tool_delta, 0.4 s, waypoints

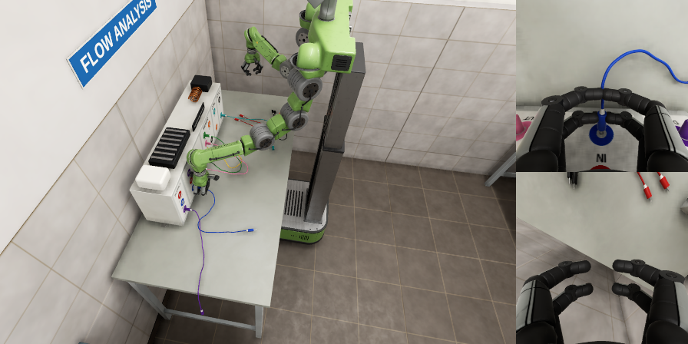R -34 1084 1696, 0 100 0, -92 0 -38, 27, tips 18 -22 130, 18 22 130, -18 21 130, -18 -21 130. L -277 1231 875, -4 100 1, -17 1 -99, 0, tips 18 5 130, 18 -4 131, -18 -11 129, -18 11 129. Base. Camera 1284, 0 78 63, 100 0 0

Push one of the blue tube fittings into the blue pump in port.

R500500500500500500499t500500500i500500500m500500500r500500500 L482500498499490500500t500474475i500537458m500535466r500464466 B500500501
